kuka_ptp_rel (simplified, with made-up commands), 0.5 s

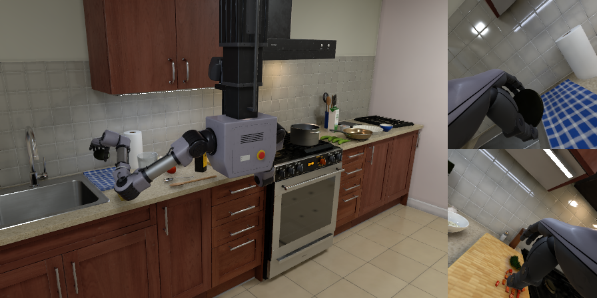R joints 21 11 133 8 -84 8, 549 -300 1104, 53 0 -85, 85 0 53, 76, tips 15 1 124, 25 93 125, 5 92 125, -15 93 122, -37 91 108. L joints 18 55 110 36 -59 26, 590 503 1107, 45 5 -89, -88 -10 -46, 78, tips 15 0 124, 25 -92 126, 5 -94 125, -14 -87 122, -36 -86 110. Torso joints 510. Base. Camera -1300 894 1660, 82 -50 -28, -52 -85 0

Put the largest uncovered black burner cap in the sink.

R: PTP_REL {A1 0.06, A2 -0.01, A3 -0.06, A4 0.00, A5 0.02, A6 -0.02}
L: PTP_REL {A1 0.13, A2 -0.13, A3 -0.06, A4 -0.03, A5 -0.08, A6 -0.12}
L: GRIP(63.7)
SET_base({forward 27.8, left 77.6, turn_left -0.29})
